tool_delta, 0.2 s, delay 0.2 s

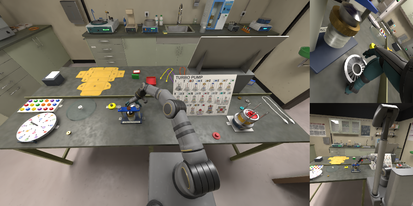R -170 668 519, -2 100 0, -99 -2 -13, 81, tips 12 -18 99, 18 96 100, 4 96 102. Base. Head 0 50. Camera 688, 0 77 64, 100 0 0

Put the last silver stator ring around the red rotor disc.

R501500505t500503502i500497502m500497502
